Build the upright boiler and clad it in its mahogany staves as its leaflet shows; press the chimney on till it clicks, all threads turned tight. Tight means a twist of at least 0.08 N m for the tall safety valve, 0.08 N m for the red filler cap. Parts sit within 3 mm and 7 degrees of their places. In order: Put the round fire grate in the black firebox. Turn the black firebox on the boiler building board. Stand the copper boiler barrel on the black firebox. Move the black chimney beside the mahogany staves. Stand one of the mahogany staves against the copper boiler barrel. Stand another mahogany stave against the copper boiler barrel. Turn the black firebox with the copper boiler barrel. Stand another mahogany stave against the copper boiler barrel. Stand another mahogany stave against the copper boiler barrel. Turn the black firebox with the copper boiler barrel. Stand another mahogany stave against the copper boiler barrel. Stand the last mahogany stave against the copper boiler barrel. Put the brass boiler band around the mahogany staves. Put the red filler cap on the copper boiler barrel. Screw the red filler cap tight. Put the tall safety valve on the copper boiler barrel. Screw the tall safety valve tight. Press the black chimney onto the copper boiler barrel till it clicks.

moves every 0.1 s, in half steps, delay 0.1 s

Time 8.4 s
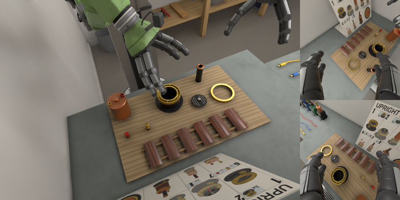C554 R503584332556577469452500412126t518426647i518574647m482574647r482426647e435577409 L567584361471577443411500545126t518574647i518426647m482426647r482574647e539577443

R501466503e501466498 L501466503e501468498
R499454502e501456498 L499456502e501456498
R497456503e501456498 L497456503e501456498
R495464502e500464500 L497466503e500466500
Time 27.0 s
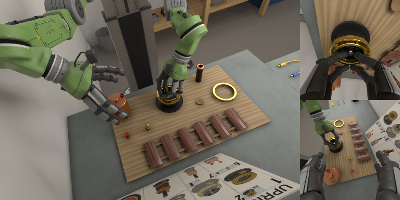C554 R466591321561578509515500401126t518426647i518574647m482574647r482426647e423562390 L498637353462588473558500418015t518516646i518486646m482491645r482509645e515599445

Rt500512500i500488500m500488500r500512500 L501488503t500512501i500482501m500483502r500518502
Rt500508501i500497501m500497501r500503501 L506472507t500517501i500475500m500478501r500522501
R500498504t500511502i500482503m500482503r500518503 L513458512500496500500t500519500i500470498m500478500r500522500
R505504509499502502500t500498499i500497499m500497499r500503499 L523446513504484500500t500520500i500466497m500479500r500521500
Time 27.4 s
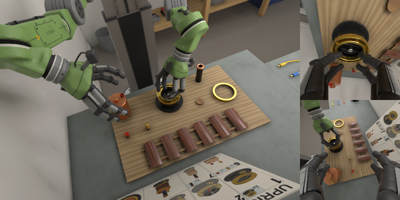C554 R466591321561578509515500401108t518439648i518563648m482563648r482437648e423562390 L500632354462589473559500419055t518533647i518463646m482469646r482530647e515599445

R513510516500506504500t500498498i500500498m500500498r500500498 L531442515509470499500t500519500i500482500m500480500r500520500
R523520524501512507500t500498499i500505498m500505498r500495498 L537450511516454498500t500518500i500490501m500481500r500519500
R530526532502516512500t500510501i500487501m500487501r500513501 L539460505522440498500t500518500i500493502m500481500r500519500e502488479
R537536541503520514500t500502500i500500499m500500499r500500499 L539468501525430497500t500518500i500489501m500481500r500519500e501486470
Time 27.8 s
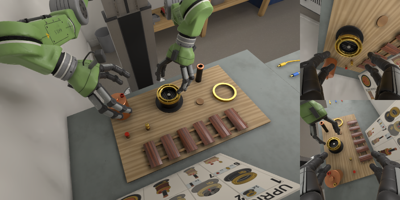C554 R470595324558582505507502400102t518440647i518558647m482558647r482442647e425566395 L507622356471592472580507441099t518557647i518442646m482446647r482554647e516597443

R544542546502524516500i500502499m500502499r500498499 L538470498525426497500t500517500i500485501m500481500r500519500
R551548551503526519500 L536470495526424495500t500510500
R554550554503528519500 L536470497527424496500t500505499i500494500r500507499
R555552557505528519500 L536470495526424495500t500501500m500498500
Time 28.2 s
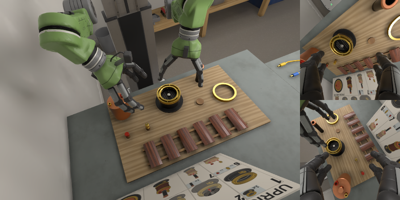C554 R480605334547588498488504401104t518440646i518560646m482560646r482440646e429572406 L515616355487597479599511492126t518573647i518427647m482427647r482573647e516591436

R553552556503528519500 L538470496525424497500
R554552554503528519500 L536470495525424497500
R554552554503530519500 L538470496524424499500
R553550551503528519500 L540470497522426505500
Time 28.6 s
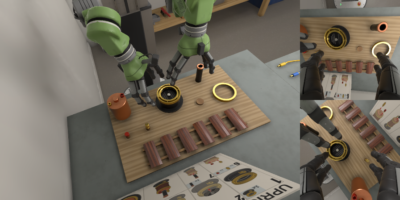C554 R490616345533594492467503406104t518440646i518560646m482560646r482440646e432576415 L523610354497600492589506546126t518574647i518427647m482426647r482574646e517579429

R547546549504524517500 L542470498521426513500
R541540542503522514500 L544470498514428523500
R535532536502518512500 L544472498510428530500
R526524528501514509500 L545472501507428535500
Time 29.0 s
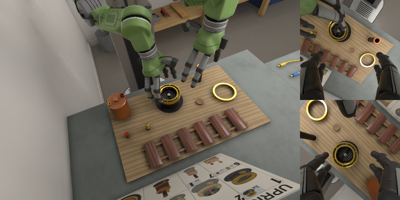C554 R498625352522597490453501411104t518440646i518560646m482560646r482440646e435577417 L531605353487599500559508581126t518574647i518427647m482426647r482574646e521568425

R516514519501508507500 L545470501505430536500
R508506512501504503500 L545470501505430536500
R502500505 L545470501505430536500
R497500501 L545470501505430536500
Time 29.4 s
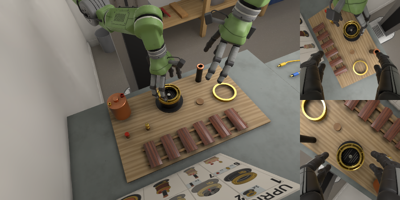C554 R501628355518598489449500414104t518440646i518560646m482560646r482440646e437577417 L539599353464593492509512599126t518574647i518427647m482426647r482574646e530560426

L542472502505432536500
L539474501504438532500
Re501502498 L532476500504446527500e516482524
L523482503503460520500e510490517
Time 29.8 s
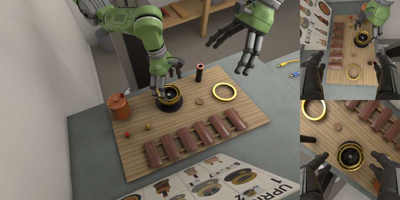C554 R501628355518598489449500414104t518440646i518560646m482560646r482440646e437577417 L548593352450583474461505592126t518574647i518426647m482426647r482574646e537557431

L512488503501476513500e506500511
L503498503500490506500e503506503
L500496500499496502500
hold
